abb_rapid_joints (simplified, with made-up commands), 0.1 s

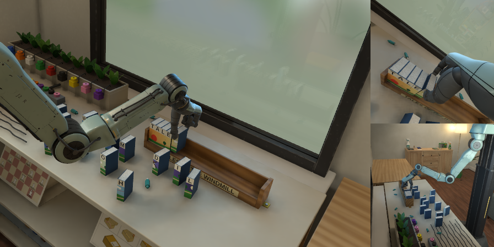R joints 21 25 89 15 -79 -19, 708 -159 882, 2 4 -100, 100 1 2, 33, tips 20 20 149, 20 92 150, 8 54 76, -14 52 67. Torso joints 642. Base. Camera -247 -746 1591, 73 44 -52, 57 -81 12
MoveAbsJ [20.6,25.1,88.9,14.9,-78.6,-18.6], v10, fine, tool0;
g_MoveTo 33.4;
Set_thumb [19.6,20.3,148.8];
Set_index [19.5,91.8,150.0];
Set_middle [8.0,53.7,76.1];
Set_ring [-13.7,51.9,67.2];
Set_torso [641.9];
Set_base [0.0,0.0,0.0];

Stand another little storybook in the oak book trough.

MoveAbsJ [20.4,24.6,88.4,14.7,-77.4,-18.6], v60, fine, tool0;
g_MoveTo 18.7;
Set_thumb [20.7,35.4,146.8];
Set_index [21.2,77.0,148.0];
Set_middle [8.0,53.7,76.0];
Set_ring [-13.7,51.9,67.1];
